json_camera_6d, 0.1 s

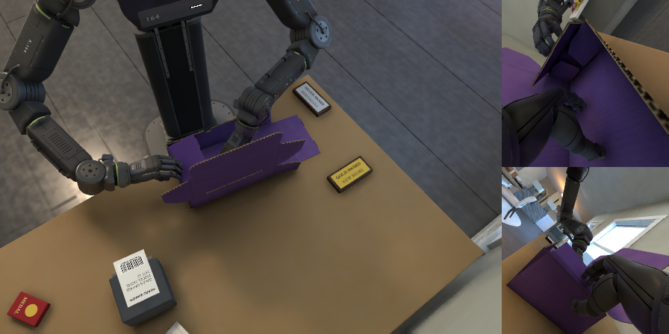R -210 16 1072, 62 31 72, 73 -57 -39, 37, tips 13 16 104, 18 69 106, 3 63 105, -10 63 102, -23 65 92. L -44 -12 1165, 13 61 79, 73 -59 34, 70, tips 12 1 104, 17 -81 105, 3 -81 105, -11 -81 102, -23 -82 89. Base. Camera 1038, 1 -47 -88
{"right": {"position": [-0.210, 0.016, 1.072], "rotation": [-0.287, -0.762, 0.580, 0.727, -0.568, -0.386], "gripper": 0.037, "thumb": [0.013, 0.016, 0.104], "index": [0.018, 0.069, 0.106], "middle": [0.003, 0.063, 0.105], "ring": [-0.010, 0.063, 0.102], "little": [-0.023, 0.065, 0.092]}, "left": {"position": [-0.044, -0.012, 1.165], "rotation": [-0.667, -0.535, 0.519, 0.734, -0.589, 0.336], "gripper": 0.070, "thumb": [0.012, 0.001, 0.104], "index": [0.017, -0.081, 0.105], "middle": [0.003, -0.081, 0.105], "ring": [-0.011, -0.081, 0.102], "little": [-0.023, -0.082, 0.089]}, "base": [0.000, 0.000, 0.000]}

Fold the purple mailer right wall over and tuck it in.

{"right": {"position": [-0.205, 0.020, 1.082], "rotation": [-0.292, -0.761, 0.580, 0.747, -0.560, -0.358], "gripper": 0.020, "thumb": [0.013, 0.016, 0.105], "index": [0.018, 0.057, 0.105], "middle": [0.003, 0.063, 0.105], "ring": [-0.010, 0.063, 0.102], "little": [-0.023, 0.065, 0.092]}, "left": {"position": [-0.043, -0.008, 1.174], "rotation": [-0.666, -0.538, 0.517, 0.734, -0.596, 0.326], "gripper": 0.075, "thumb": [0.016, 0.005, 0.104], "index": [0.020, -0.084, 0.105], "middle": [0.004, -0.081, 0.105], "ring": [-0.011, -0.081, 0.102], "little": [-0.023, -0.082, 0.089]}, "base": [0.000, 0.000, 0.000]}
